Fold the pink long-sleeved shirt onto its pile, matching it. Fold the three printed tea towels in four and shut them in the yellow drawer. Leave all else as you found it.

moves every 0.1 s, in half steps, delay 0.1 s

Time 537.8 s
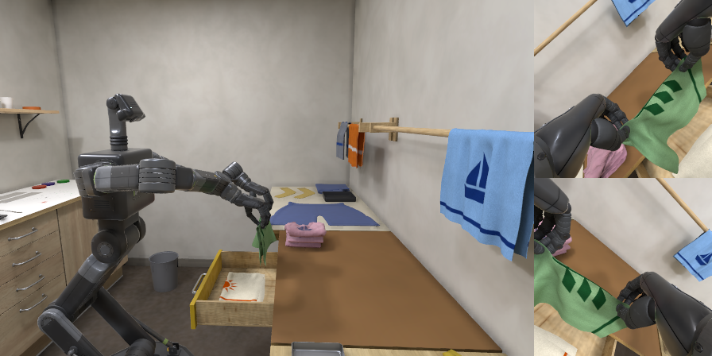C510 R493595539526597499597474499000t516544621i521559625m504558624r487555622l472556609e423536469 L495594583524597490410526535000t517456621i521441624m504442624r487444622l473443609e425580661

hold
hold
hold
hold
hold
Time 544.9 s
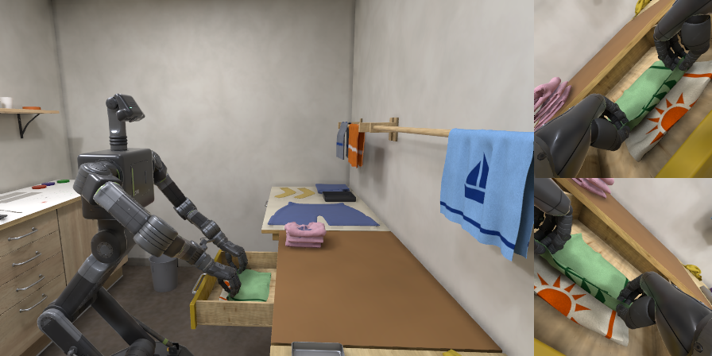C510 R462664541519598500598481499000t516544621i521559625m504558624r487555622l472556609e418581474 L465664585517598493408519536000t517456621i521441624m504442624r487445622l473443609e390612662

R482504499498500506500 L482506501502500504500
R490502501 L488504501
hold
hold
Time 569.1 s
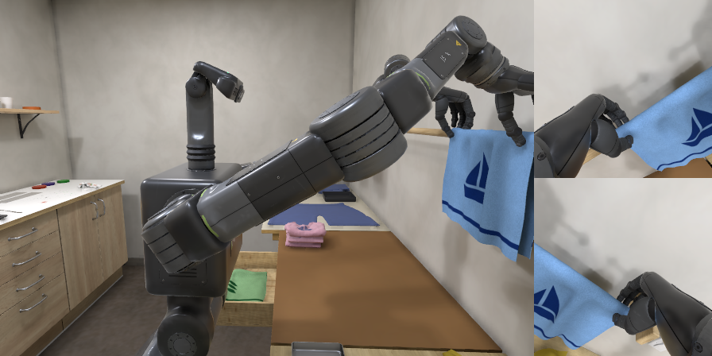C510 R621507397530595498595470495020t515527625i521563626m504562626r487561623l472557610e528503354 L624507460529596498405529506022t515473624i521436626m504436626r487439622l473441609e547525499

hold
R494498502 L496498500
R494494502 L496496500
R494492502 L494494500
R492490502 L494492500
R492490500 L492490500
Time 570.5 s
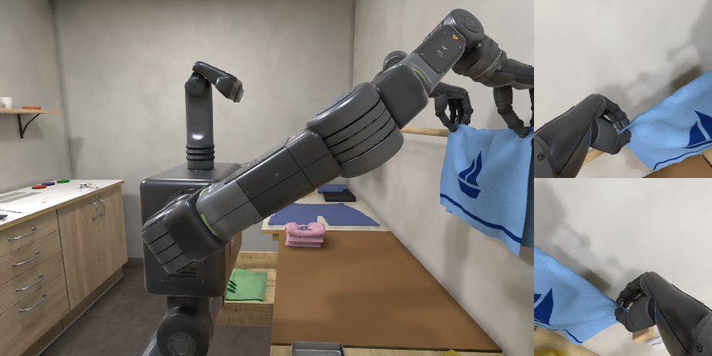C510 R619504397530595498595470494006t515536623i521556625m504558625r488556621l472556610e527502355 L623504460529596498405529506006t516463622i521441625m504441624r487443621l473442609e547523498

R498498500t501507498i500496499m500497499 Ll500501500
Rl500499500 L498496502l500501500
R498498500m500497499 L496496502t500496499i500505499r500501500l500502500
R496498500i499496499m500497499l500499500 Lt500495499m500502500
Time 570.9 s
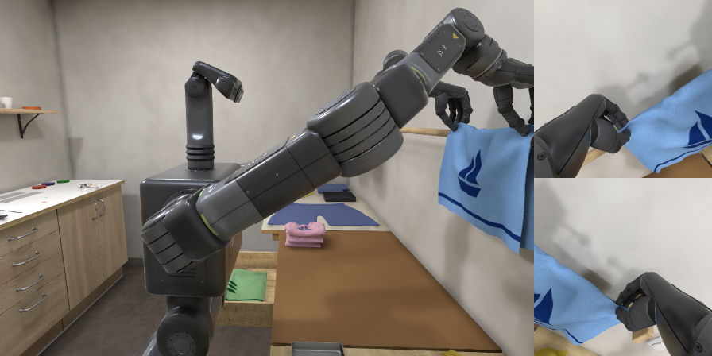C510 R619504397530595498595470494002t516539622i521554625m504558625r488556621l472555610e527502355 L623504460529596498404529506003t516461622i521444625m504443625r487444621l473444609e547522498

R496496500 L496496500
Rm500497499 L496494500i500505498m500503499r500501500l499501500
R496494500t501505499 L496494500t500494498l499502500
Rm500497500l500499500 L496494500i500506498
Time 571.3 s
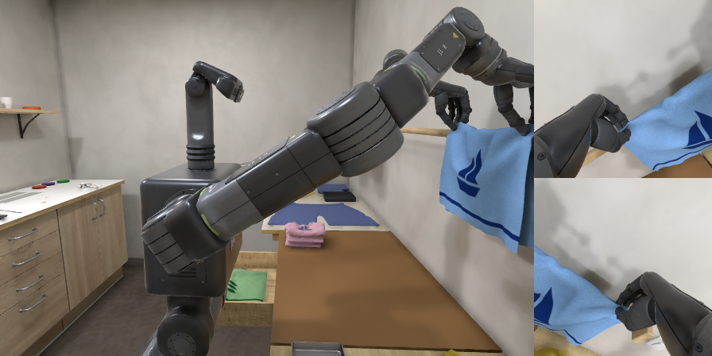C510 R619503397529596498595470494001t515539622i520554625m504557625r488556621l472554610e527502355 L623504460529596498404529506001t516461623i521445625m504444624r487445621l472445609e547522498

R496494500 L496494500r500501500l500501500
R496494500t501506498i500496498m500497499 L496492500
R496492500i500495498l501499500 L496492500
R494490500m500497499 L496490500r500501500
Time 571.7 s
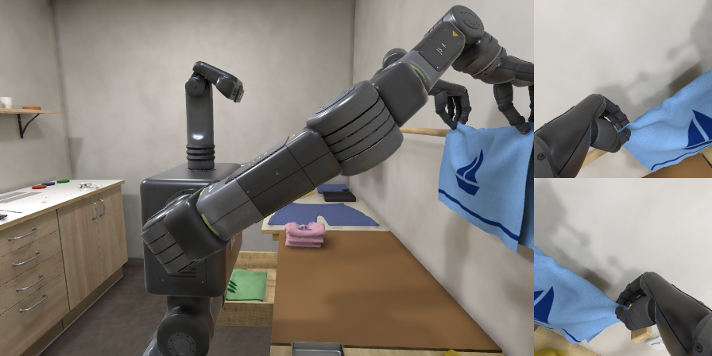C510 R619503397529596498595470495000t516540622i521554625m504555625r488556621l472553610e527502356 L623503460529596498404529506001t516461623i521445625m504445624r487446621l472447609e546522498

R494488500 L494490500
L494492500
Lr500501500
hold
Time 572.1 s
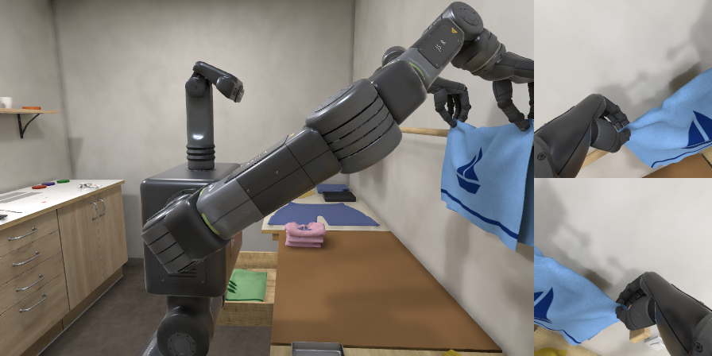C510 R619501397529596498595470495000t516540622i521554625m504554625r488556621l473552610e527501356 L623502460529596498404529506001t516461623i521445625m504445624r487447621l472447609e546521498

hold
Lr500501500
hold
hold
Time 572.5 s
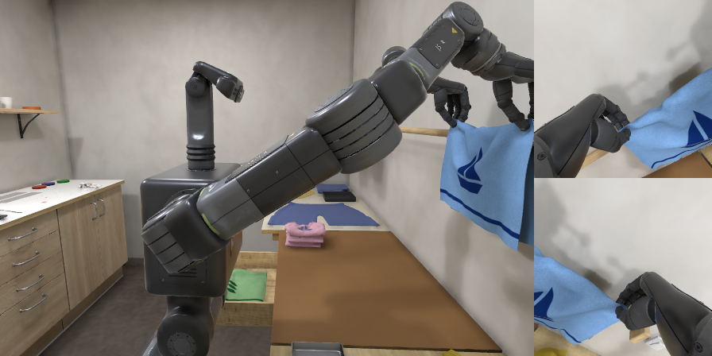C510 R619501397529596498595470494000t516540622i521554625m504554625r488556621l473552610e527501356 L623502460529596498404529506001t516461623i521445625m504445624r487448621l472447609e546521498

Lr500501500
hold
hold
Lr500501500
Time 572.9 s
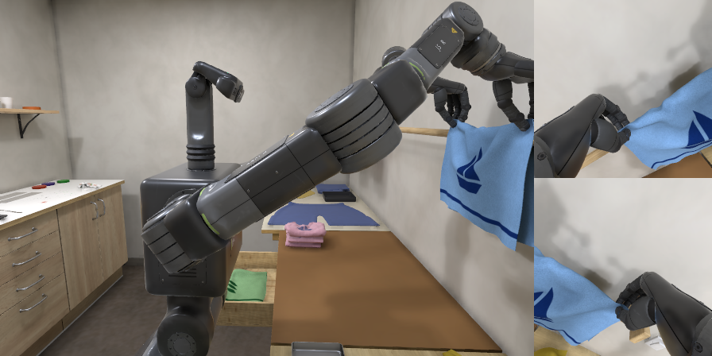C510 R619501397530596498595470494000t516540622i521554625m504554625r488556621l473552610e527501356 L623502460529596498404529506001t516461623i521445625m504445624r487449621l472447609e546521498

hold
hold
hold
hold
hold
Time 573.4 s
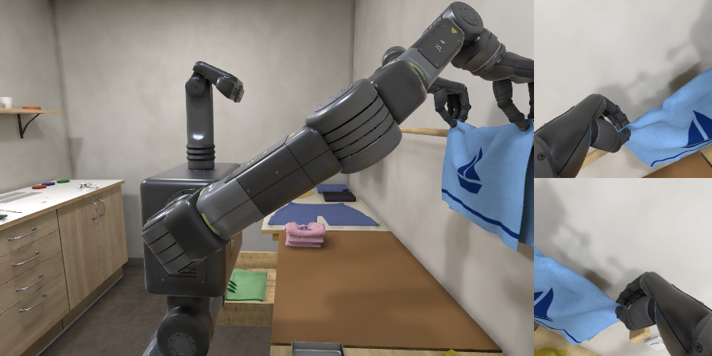C510 R619501397530596498595470494000t516540622i521554625m504554625r488556621l473552610e527501356 L623502460529596498404529506001t516461623i521445625m504445624r487449621l472447609e546521498

R496490500500500498500t501508498i500494498r500499500 L496490500500500496500t501492497i499505498m500502499r500501500
R494484500500500494500t501510497i500493498m501497499 L494482500500500492500t501490497i499506498m500503499
R490474501499500488500 L490474501499500488500
R486470501499500486500t501510496i499492497r500499500l500499500 L488468501499500486500i500507498
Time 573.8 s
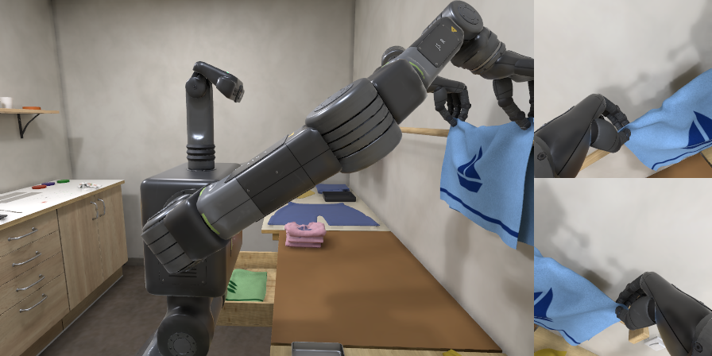C510 R619500397531595498595469494000t516540623i521554625m504554625r488556621l473552610e527501356 L623500460531595498405531506000t516460622i521445625m504445624r487450621l472447609e546521498

R484462501499500482500i499491497m500496498 L486462501499500484500t501490496i500508497m501503499r501501500l500501500
R484458503499500480500t501511496 L484458501499500480500m501504499
R484454501499500478500r500499500 L482454501499500478500t501489496r500501499
R482452501499500478500l500499500 L482452501499500476500l500501500
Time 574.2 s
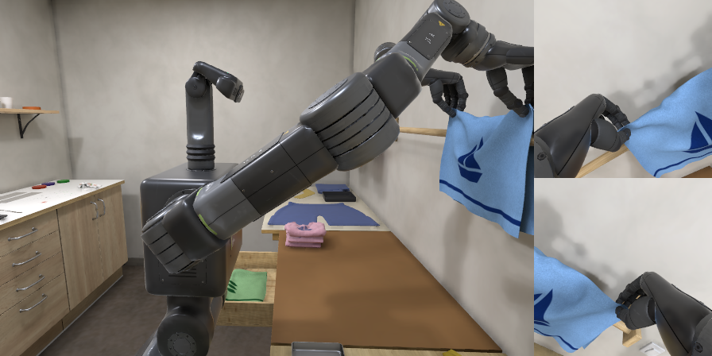C510 R617494397541591497591459495000t515540623i521554625m504554625r488555621l473551610e525499353 L621494460541591498409541506000t516460623i521445625m504445625r488451621l472447609e546520500

R480450501499500478500 L480450501499500478500
R480448501499500478500r500499500e481484487 L478450501499500478500i499508497e495490514
R478448501499500480500 L478448503499500482500
R478446501499500482500 L478446503499500482500
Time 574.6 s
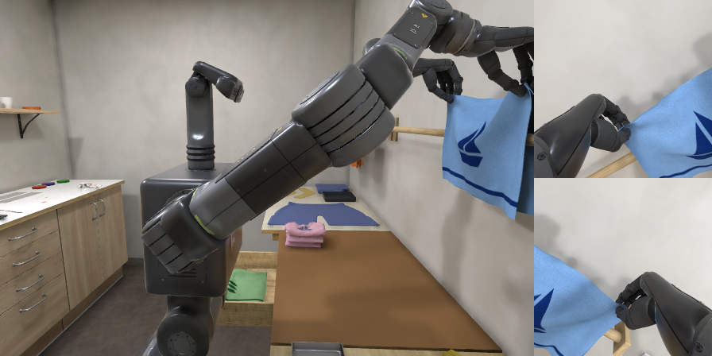C510 R614484397554584497584446495000t515540623i521554625m504553625r488554621l473550610e522497350 L618485461554584497416554505000t516460623i521445625m504445625r487452620l472448609e545520502

R476448503499500484500r500499500 L476446501497500484500
R476448501499500484500 L476448501499500484500
R474450502499500484500 L474448502499500484500
R474450502499500484500r500499500 L474450502499500482500
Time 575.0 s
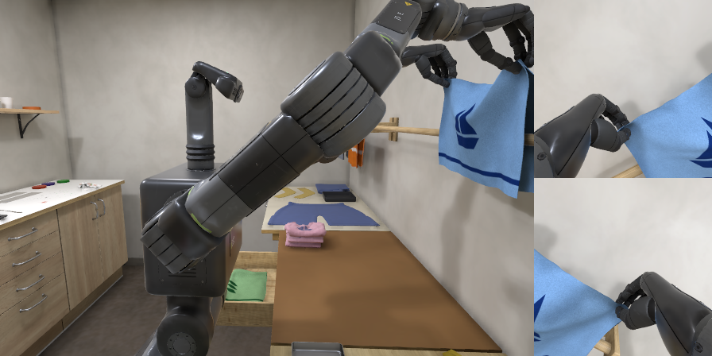C510 R611475398563578496578437495000t515540623i521554625m504553625r488553621l473550610e519495349 L615475461563578496422563505000t516460623i521445625m504445625r487452620l472448609e544517503

R470452502499500484500 L472452502499500482500
R470456502499500484500 L470456502499500484500
R466460504499500484500r500499500e481488489 L466460502499500484500
R466462502499500484500e479488487 L464464502499500484500
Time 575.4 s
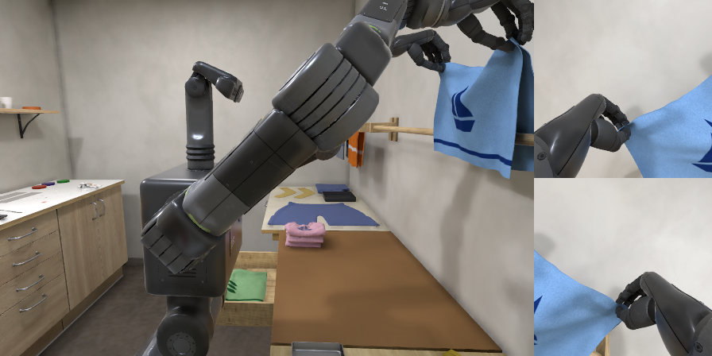C510 R606466398571571495570429496000t515540623i521554625m504553625r488552621l473550610e516493347 L610466461571570496430571504000t516460623i521445625m504445625r487452620l472448609e543514504

R460466502499500486500 L460466504499500486500
R454466503499500486500r500499499 L454468505499500486500
R450470505499500486500 L450470503499500486500
R446474503499500486500r500499500 L446474503499500486500
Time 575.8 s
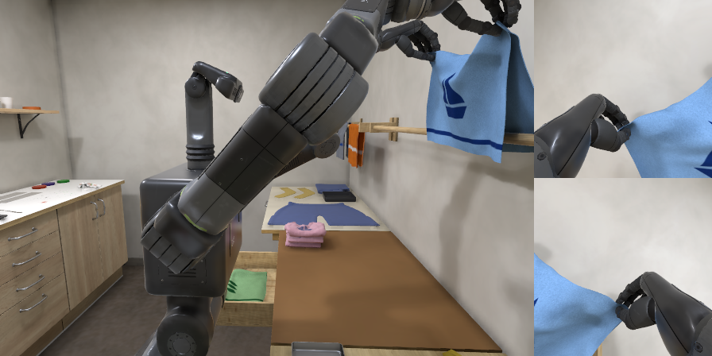C510 R599458399578562495562422496000t515540623i521554625m504553625r488551621l473550610e511490344 L603458462578562495438578504000t516460623i521445625m504445625r487452620l472448609e542514507

R446482503499500488500 L446482503499500488500
R448490503499500490500 L446490503499500490500e495500520
R452498503500500492500 L452500503500500492500
R454506503500500494500r500499500e479498479 L456506503
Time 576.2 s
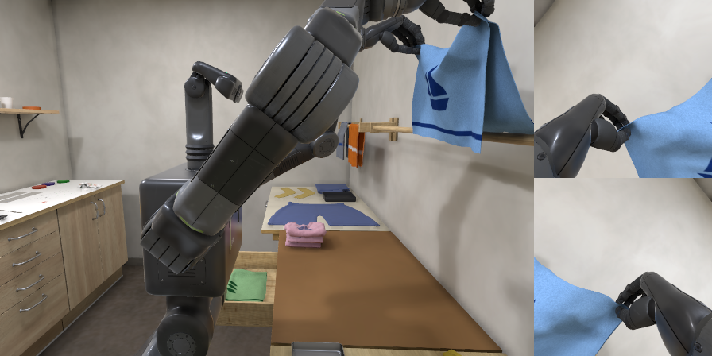C510 R590455399582557495556417497000t515540623i521554625m504553625r488550621l473550610e508490341 L594455462583556495444583503000t516460623i521445625m504445625r487452620l472448609e542514509

R460510502 L462510504500500498500
R464512502500500498500 L464512502500500498500
R472512502500500498500r500499500 L470512502i500509497
R478512503 L478512501500500498500
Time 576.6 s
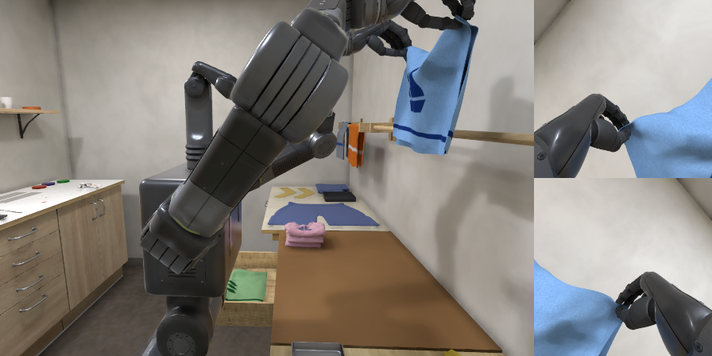C510 R583457399584554495554416496000t515540623i521554625m504553625r488549621l473550610e505490337 L587457463584554495446584503000t516460623i521445625m504445625r487452620l472448609e541515512

R486506503 L486506501
R492502500r500499500
hold
hold
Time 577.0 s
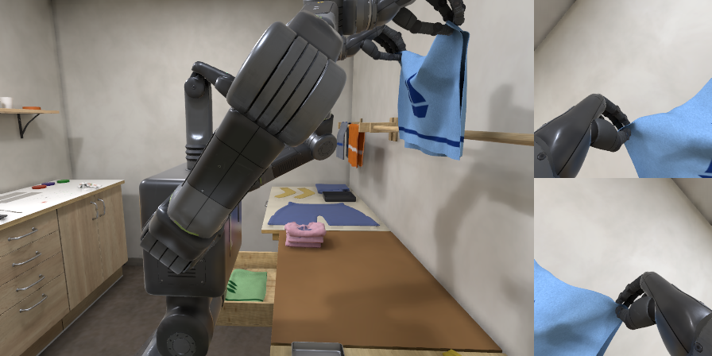C510 R580459400584553495553415497000t515540623i521554625m504553625r488548621l473550610e504490336 L584459463585553495447585503000t516460623i521445625m504445625r487452620l472448609e541516513

Rr500499500
hold
hold
hold
